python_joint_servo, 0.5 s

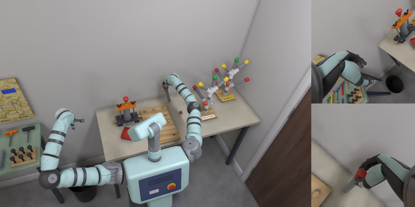R joints 96 52 -62 46 96 -73 37, 764 -318 161, 0 0 -100, 100 -2 0, 26, tips 13 20 104, 20 57 105, 5 59 106. L joints 68 126 -22 113 142 -90 53, 419 382 362, 0 0 -100, -100 0 0, 40, tips 12 -13 105, 20 -66 106, 5 -65 105. Torso joints 149. Base. Camera -509 231 1417, 65 -24 -72, -31 -95 3
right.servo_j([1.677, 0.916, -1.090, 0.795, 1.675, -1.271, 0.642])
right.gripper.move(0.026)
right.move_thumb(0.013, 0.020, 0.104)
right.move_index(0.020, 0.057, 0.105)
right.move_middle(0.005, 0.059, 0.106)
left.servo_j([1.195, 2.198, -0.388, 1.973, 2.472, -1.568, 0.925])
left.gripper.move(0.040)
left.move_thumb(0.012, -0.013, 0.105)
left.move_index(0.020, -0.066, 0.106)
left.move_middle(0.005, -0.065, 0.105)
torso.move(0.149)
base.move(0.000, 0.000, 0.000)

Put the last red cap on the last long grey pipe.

right.servo_j([1.641, 1.144, -1.077, 1.227, 1.758, -1.255, 0.916])
right.gripper.move(0.011)
right.move_thumb(0.013, 0.026, 0.104)
right.move_index(0.019, 0.055, 0.105)
right.move_middle(0.005, 0.054, 0.105)
left.servo_j([1.195, 2.198, -0.386, 1.972, 2.472, -1.569, 0.926])
left.gripper.move(0.041)
